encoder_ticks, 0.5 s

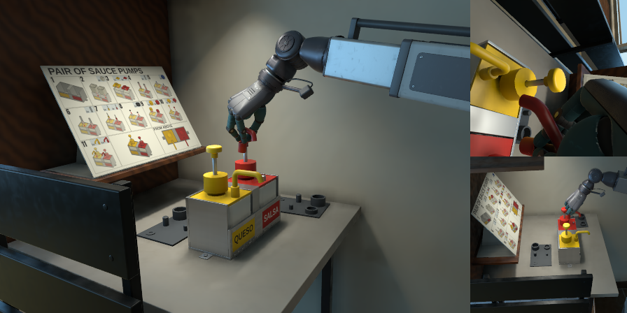R joints 20 101 121 22 -68 -83, 721 -193 242, 29 -39 -87, 64 75 -12, 1, tips 15 38 122, 23 51 120, 5 58 123, -7 29 64, -17 31 57. Torso joints 705. Base. Camera 386 603 388, 40 -89 -22, -91 -41 -3
2280,3195,121,2299,1277,1098,1,15,38,122,23,51,120,5,58,123,-7,29,64,-17,31,57,705,0,0,2048

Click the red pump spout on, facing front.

2386,3145,155,2464,1063,694,0,13,50,118,22,49,119,6,49,119,-8,29,62,-16,31,57,705,0,0,2048
